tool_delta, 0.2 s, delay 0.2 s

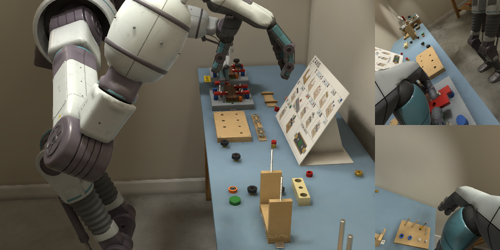R 120 344 1015, 1 100 1, 97 -1 -24, 119, tips 21 -14 152, 30 130 154, 6 130 155. L 128 815 2166, -1 100 0, -2 0 100, 7, tips 24 -38 133, 26 -76 135, 9 -55 79. Base. Camera 1696, -1 42 91, 100 3 0

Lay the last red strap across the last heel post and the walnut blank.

R500500500500500500500t500500500i500500500m500500500 L508536505499501500493t501496499i500505498m500501501 B500500500
